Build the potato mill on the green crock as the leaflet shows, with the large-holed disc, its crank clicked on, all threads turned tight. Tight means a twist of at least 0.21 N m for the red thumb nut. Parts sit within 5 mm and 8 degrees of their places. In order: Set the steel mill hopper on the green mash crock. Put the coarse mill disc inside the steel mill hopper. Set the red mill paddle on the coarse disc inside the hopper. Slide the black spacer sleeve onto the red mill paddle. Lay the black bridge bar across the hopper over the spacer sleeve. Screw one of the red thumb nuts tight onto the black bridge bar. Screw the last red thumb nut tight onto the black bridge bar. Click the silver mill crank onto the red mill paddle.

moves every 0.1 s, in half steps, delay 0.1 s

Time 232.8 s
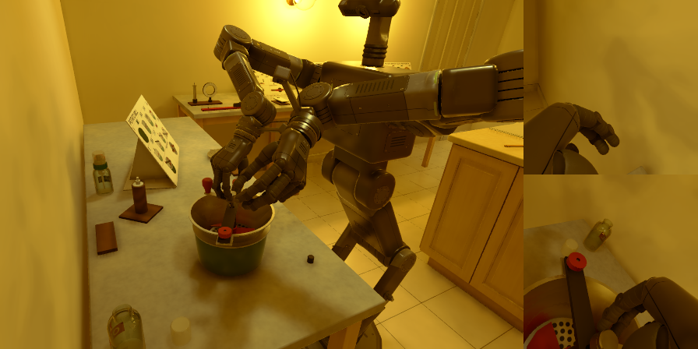C525 R487598428500600500434500425018t515530624i524562626m506564626r490540558l478541553e478517515 L497564367425564484478500598044t515483624i523423626m506424625r490460566l478460560e594516366

R502488504r500501499l500501499
hold
R500492503
Rm499490496r500501499l500500499
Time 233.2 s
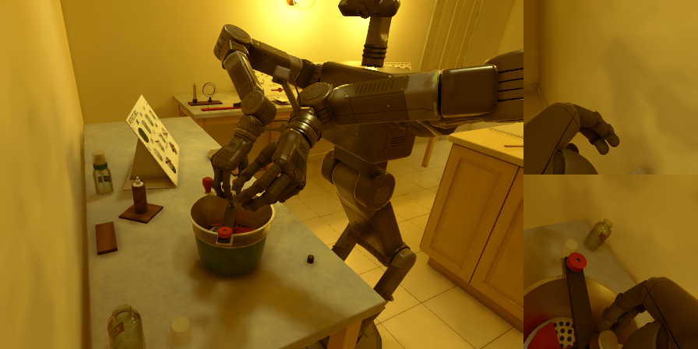C525 R487598428500600500434500425018t515530624i524562626m506564626r490541557l478542551e478517515 L496564367425564484478500598044t515483624i523423626m506424625r490460566l478460560e594516366

hold
hold
R506492499
R510494497
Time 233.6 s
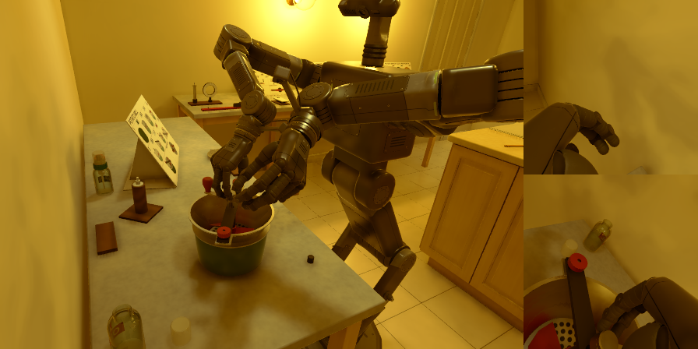C525 R487598427500600500434500424018t515530624i524561626m505564626r490542556l478542551e478517515 L496564367425564484478500598044t515483624i523423626m506424625r490460566l478460560e594516366

R511498496
R508500499
R506500499
hold
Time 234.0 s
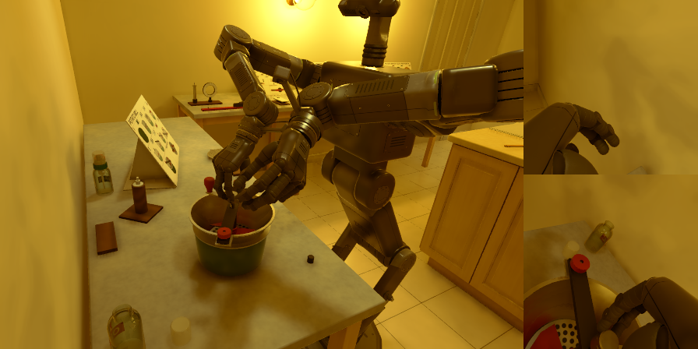C525 R488598426500600499434499425018t515530624i524561626m505564626r490542556l478542551e479517514 L497564367425564484478500598044t515483624i523423626m506424625r490460566l478460560e594516366

hold
Rt502514496i498493498m501493497r500501500
Rt501505499i499498499m500497499
Rt500499500i500501500m500501500r500499500
R503494502t500499500i500501500r500499500
R501468506500504497500t500499500i500502500m500502500
R497436510498510496500t500501500i501500500m500499500
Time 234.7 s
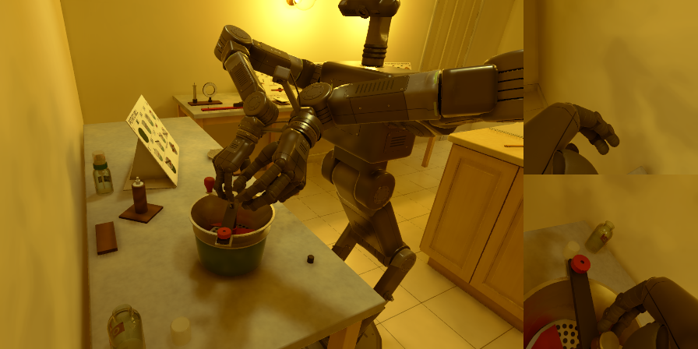C525 R488598426500600500434500425021t514528625i524562626m505566626r490542556l478542551e479517514 L497564367425564484478500598044t515483624i523423626m506424625r490460566l478460560e594516366

R486404522492524491500t500497500i500503500m500503500
R474392535485538486500t500492500i500510500m500508500r500500503l501499503e506448559
R455392557479548484500t500487500i499515500m500514500r500499503l500499503
R439408575478550486500i500513500m501511500r500499507l501498506
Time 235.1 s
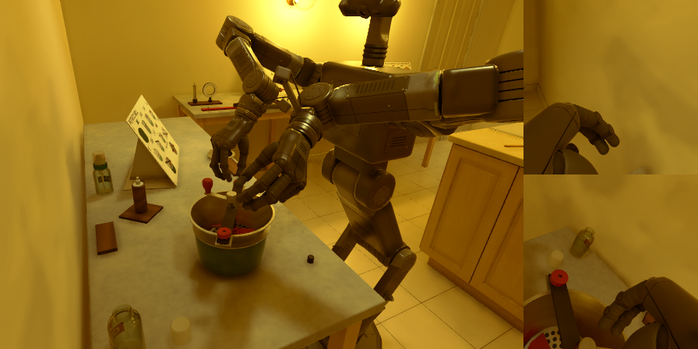C525 R486582429505600494424500435028t514525625i524566626m505569626r490542557l478541551e480510521 L497564367425564484478500598044t515483624i523423626m506424625r490460566l478460560e594516366

R425438594478552486500l500499503
R414466605477552488500
R410488610474552491500r500500502l500500502
R413496607475550494500r500500502e500524610
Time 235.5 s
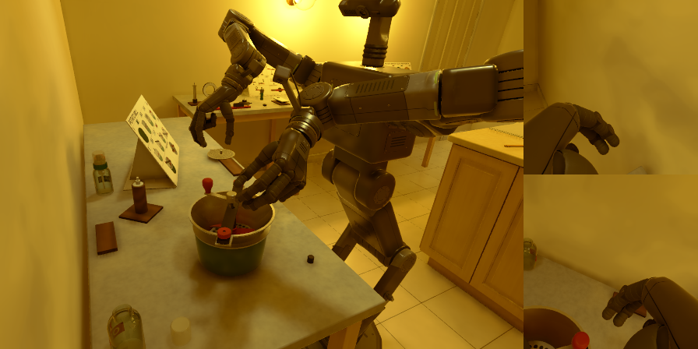C525 R472569445509597476406500465050t514515625i524579626m506580626r490541563l478540556e478507543 L497564368425564484479500598044t515483624i523423626m506424625r490460566l478460560e594516366

R424500595478544496500e506522592
R437500581481538498500l500500502
R463500550490524500500r500500501
Rl501500501
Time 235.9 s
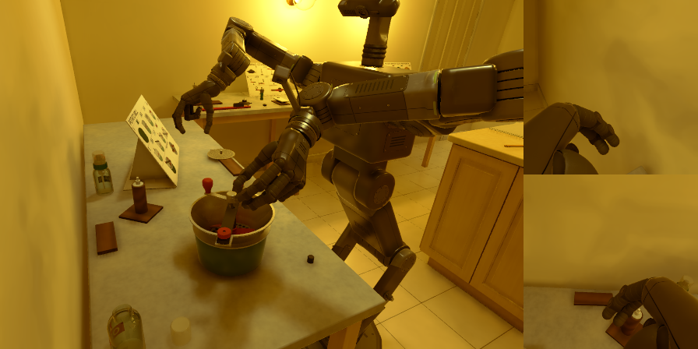C525 R456568463502591459400500495050t514514625i524579626m506580626r490541565l478539558e479512562 L496564368425564484478500598044t515483624i523423626m506424625r490460566l478460560e594516366

R499498502
hold
hold
hold
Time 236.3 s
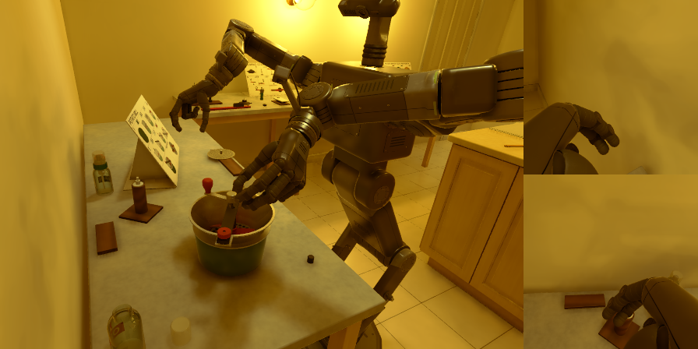C525 R454568465500590457400500500050t514514625i524579626m506580626r490541566l479540559e479512564 L496564367425564484478500598044t515483624i523423626m506424625r490460566l478460560e594516366

hold
R503498502
hold
hold
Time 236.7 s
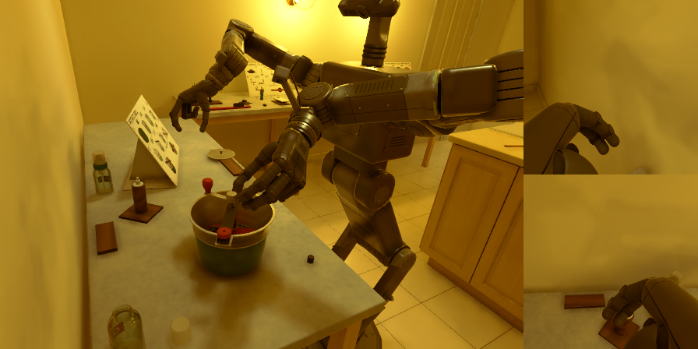C525 R454568465500591458400500500050t514514625i524579626m506580626r490541566l479540559e479512564 L496564368425564484478500598044t515483624i523423626m506424625r490460566l478460560e594516366

hold
hold
hold
